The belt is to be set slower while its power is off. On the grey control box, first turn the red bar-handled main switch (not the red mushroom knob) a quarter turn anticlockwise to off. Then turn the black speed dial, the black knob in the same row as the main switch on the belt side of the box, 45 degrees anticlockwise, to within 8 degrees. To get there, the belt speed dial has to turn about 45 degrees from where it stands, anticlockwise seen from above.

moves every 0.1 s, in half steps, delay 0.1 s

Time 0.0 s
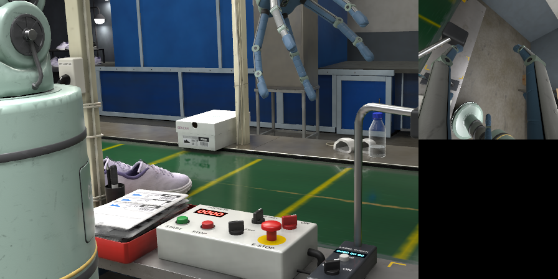C512 R542523488531574441409505458182t500400692i595469692m559581692r441581692l405469692e485434508

hold
R499506504503504497500t500506500i494502500m497495500r503495500l506502500
R499514513505510494500t500512500i489504500m493491500r507491500l511504500
R499522523511518491500t500511500i489503500m493491500r507491500l511503500
R498530530515526486500t500508500i490503500m494491500r506491500l510503500
R496536534516530485500t500505500i490503500m494491500r506491500l510503500
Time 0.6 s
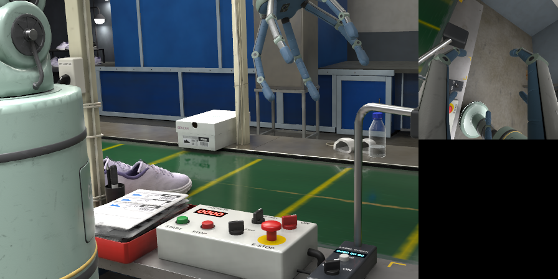C512 R542527493529577443405514471160t500413692i581474692m550569692r450569692l419474692e487436512

R497536537518530486500t500505500i490503500m494491500r506491500l510503500
R497534540519530485500t500506500i490503500m494491500r506491500l510503500
R497534537517532483500t500508500i490503500m494491500r506491500l510503500
R495534539516532485500t500508500i489503500m494491500r506491500l510503500
R497534540518532486500t500509500i489503500m493491500r507491500l511503500
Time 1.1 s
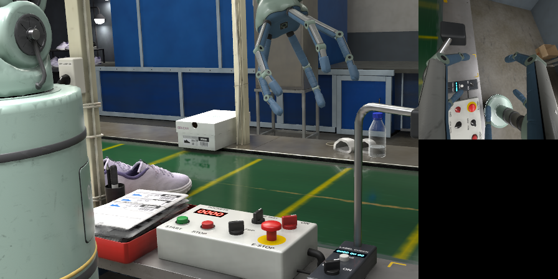C512 R540537503524581447404529502128t500425692i565479692m540555692r460555692l435479692e488443519

R497532537518530486500t500509500i489503500m493491500r507491500l511503500
R495534536516530488500t500509500i489504500m493491500r507491500l511504500
R495534539516532488500t500509500i489504500m493491500r507491500l511504500
R497534537518532486500t500509500i489504500m493490500r507490500l511504500
R495536536518532489500t500510500i489504500m493490500r507490500l511504500
